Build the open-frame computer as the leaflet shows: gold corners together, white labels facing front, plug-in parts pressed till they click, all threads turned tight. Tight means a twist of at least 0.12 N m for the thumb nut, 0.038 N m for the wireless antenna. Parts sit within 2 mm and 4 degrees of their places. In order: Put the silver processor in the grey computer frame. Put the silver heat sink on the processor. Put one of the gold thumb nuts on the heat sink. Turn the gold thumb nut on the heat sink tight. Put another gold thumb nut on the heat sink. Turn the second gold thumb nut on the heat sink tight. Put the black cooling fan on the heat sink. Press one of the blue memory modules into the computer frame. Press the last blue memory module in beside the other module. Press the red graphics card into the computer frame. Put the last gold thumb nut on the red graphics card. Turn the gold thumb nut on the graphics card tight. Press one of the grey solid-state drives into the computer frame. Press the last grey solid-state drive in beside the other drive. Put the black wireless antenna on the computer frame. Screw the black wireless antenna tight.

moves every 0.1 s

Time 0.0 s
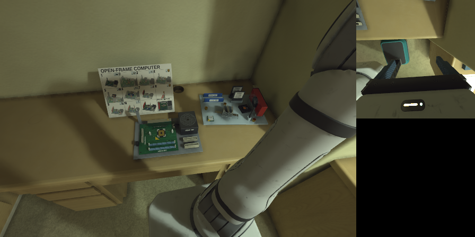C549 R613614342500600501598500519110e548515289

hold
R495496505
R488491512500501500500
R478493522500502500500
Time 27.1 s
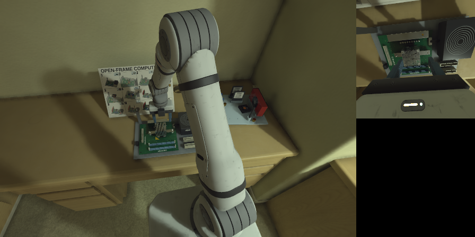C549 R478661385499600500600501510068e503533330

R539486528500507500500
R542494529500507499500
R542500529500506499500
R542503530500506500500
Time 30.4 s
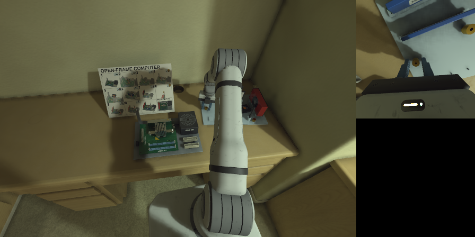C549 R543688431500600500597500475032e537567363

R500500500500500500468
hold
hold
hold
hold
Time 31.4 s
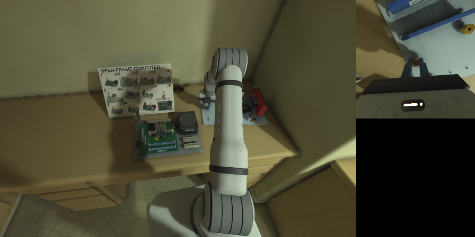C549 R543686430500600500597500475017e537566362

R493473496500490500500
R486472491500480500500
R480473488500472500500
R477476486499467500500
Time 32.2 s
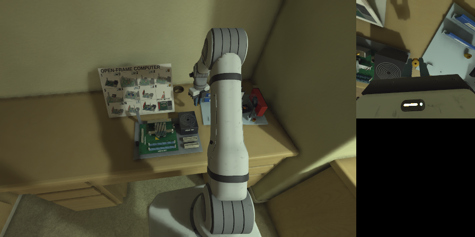C549 R524667420500600500582500557017e527548351

R470486483500466500500
R470487482499466500500
R470489482499465500500
R469490481500465501500
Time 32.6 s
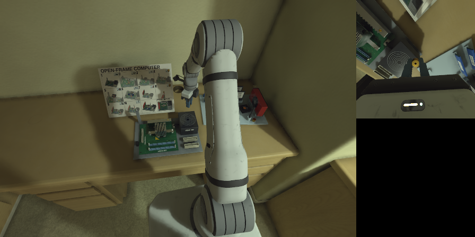C549 R511662412501600500542500591017e521541344

R469491481500465501500
R469491482500466500500
R469493482499466500500
R469494481499465500500
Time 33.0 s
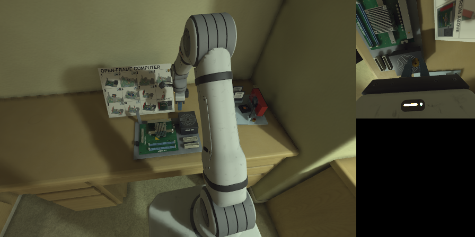C549 R497658404501600500491500600017e514537338

R469495481500465500500
R469496481500466501500
R469498482499466501500
R470499483500465500500
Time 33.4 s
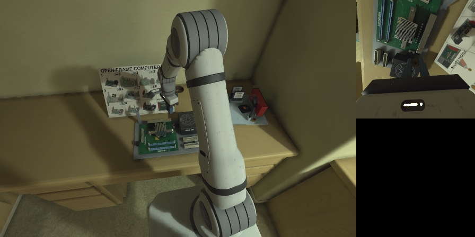C549 R484657396500600500442500582017e508534333

R470501482500465500500
R470502481500466501500
R471504483499466501500
R472506484499465500500
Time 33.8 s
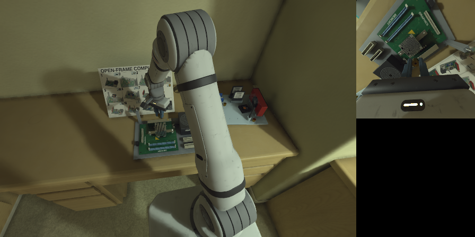C549 R471658388500600500409500541017e501533330

R473510484500465500500
R474513484500466501500
R476518485500466501500
R480522488500468500500
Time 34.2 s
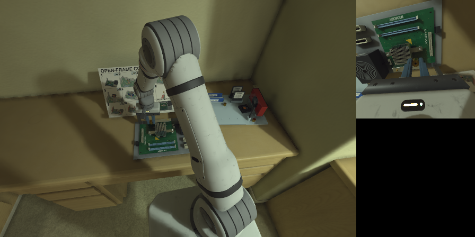C549 R460665381500600501400500491017e494536329

R486526491500478500500
R491527495500489501500
R496521497
R499513499
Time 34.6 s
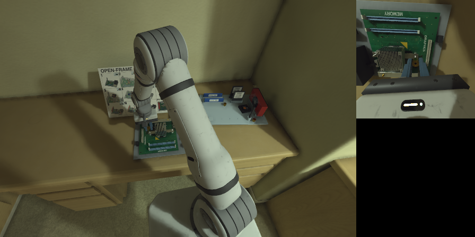C549 R457675379499600500403500475017e489542333

R500505500500500500500
hold
R500500500
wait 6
R500502499
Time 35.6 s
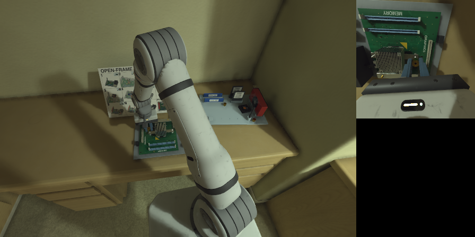C549 R457676379499600500403500475017e488543334

R500504499
R500505500
R500505500
R500505500
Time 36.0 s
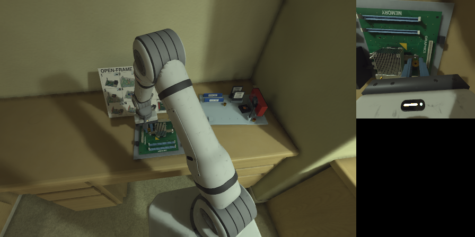C549 R457678379500600500403500475017e487544335

R500506500
R500507500
R501506499
R500503499
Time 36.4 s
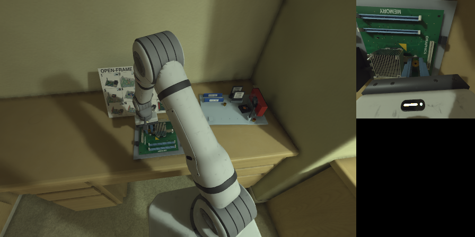C549 R457681379499600501403500475017e487545336

hold
hold
R500503499499523500500
R500503499499546500500
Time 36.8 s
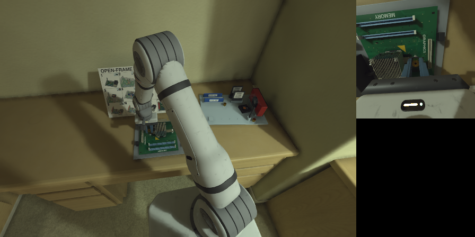C549 R457681379499600500400499498017e487545336

R500503499500555500500
R500503499500556500500
R500503499500556500500
R500503499500556500500
